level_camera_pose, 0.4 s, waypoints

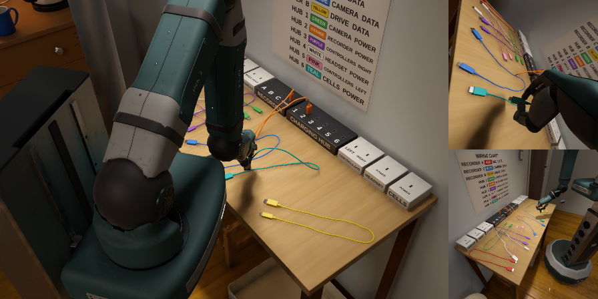R 30 822 832, 26 96 9, 18 -14 97, 2, tips 18 35 106, 18 59 108, 6 45 62. Base. Camera 897, -3 68 73, 100 5 0
R508706458526596509518486597002t500500500i500500500m500500500 B500500500

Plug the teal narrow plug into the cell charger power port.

R512703460542591503494500600000t500508496i501493496
